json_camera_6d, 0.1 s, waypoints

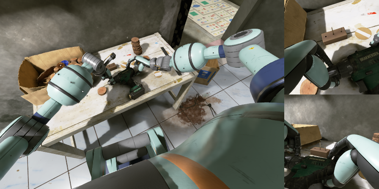R -68 -146 746, -68 50 54, -55 -83 8, 42, tips 16 14 124, 25 72 126, 6 71 126, -10 43 55. L -172 -80 711, 38 56 74, 59 47 -65, 18, tips 15 -24 124, 14 -69 125, 6 -44 63, -10 -43 56. Camera 597, 0 -52 -85
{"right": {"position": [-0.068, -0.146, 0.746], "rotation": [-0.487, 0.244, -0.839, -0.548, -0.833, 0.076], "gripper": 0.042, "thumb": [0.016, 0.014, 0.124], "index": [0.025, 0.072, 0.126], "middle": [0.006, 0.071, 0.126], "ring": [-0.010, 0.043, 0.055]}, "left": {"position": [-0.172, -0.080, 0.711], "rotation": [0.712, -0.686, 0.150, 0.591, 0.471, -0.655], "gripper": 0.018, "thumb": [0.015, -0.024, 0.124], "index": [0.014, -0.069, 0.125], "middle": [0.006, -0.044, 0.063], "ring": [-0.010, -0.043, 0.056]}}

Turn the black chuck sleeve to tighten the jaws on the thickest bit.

{"right": {"position": [-0.067, -0.146, 0.746], "rotation": [-0.492, 0.251, -0.834, -0.545, -0.836, 0.070], "gripper": 0.027, "thumb": [0.017, 0.041, 0.118], "index": [0.023, 0.059, 0.123], "middle": [0.006, 0.057, 0.120], "ring": [-0.010, 0.042, 0.056]}, "left": {"position": [-0.170, -0.079, 0.711], "rotation": [0.777, -0.623, 0.095, 0.615, 0.716, -0.331], "gripper": 0.002, "thumb": [0.017, -0.050, 0.116], "index": [0.018, -0.044, 0.117], "middle": [0.006, -0.044, 0.063], "ring": [-0.010, -0.042, 0.057]}}
